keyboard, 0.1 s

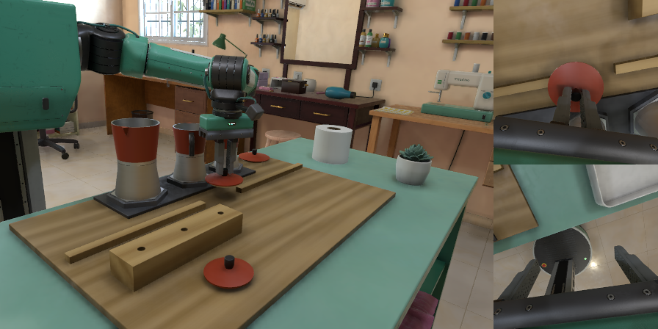R -520 70 498, 0 100 -1, -74 0 -67, 110. L -35 254 752, 0 100 -1, -87 -1 -49, 14. Base. Camera 337, 2 31 95, 100 -6 0

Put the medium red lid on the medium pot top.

L> a2 r21 w1 x5
